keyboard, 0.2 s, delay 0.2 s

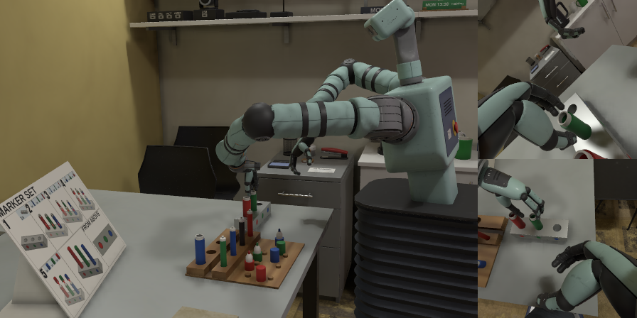R 196 438 1650, 10 64 -76, -64 63 45, 44, tips 13 11 104, 20 68 105, 6 67 105. L 26 502 1612, 9 99 10, -32 13 -94, 36, tips 12 -15 105, 20 -63 106, 5 -63 105. Base. Camera 610, -1 24 97, 100 3 0

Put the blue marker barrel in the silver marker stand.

R> x1 L> a15 r15 s39 k1 j1 z2
